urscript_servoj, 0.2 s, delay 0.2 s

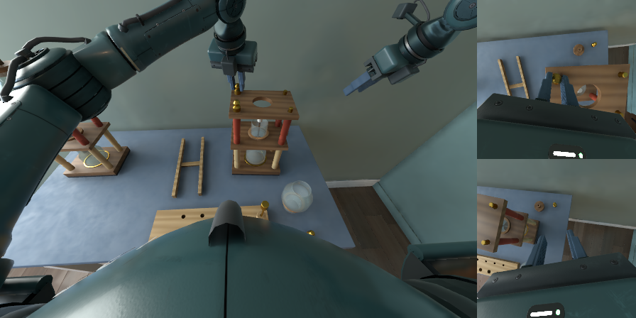R joints 104 71 -86 101 93 -77 11, 518 -347 324, 47 18 -86, 35 -94 0, 40. L joints 95 6 -75 68 74 -90 41, 585 -25 309, 35 -12 -93, -33 -94 0, 18. Torso joints 330. Base. Head -3 50. Camera 106 -4 534, 64 -3 -77, -5 -100 0
servoj([1.8190, 1.2425, -1.4953, 1.7643, 1.6192, -1.3396, 0.1854]) # right
rq_move(162) # right
servoj([1.6595, 0.1120, -1.3082, 1.1809, 1.2979, -1.5707, 0.7078]) # left
rq_move(214) # left
set_torso([0.330])
set_base([0.000, 0.000, 0.0000])
set_head([-0.0506, 0.8727])

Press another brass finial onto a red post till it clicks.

servoj([1.6666, 0.0995, -1.3068, 1.1552, 1.3094, -1.5869, 0.6942]) # left
rq_move(172) # left
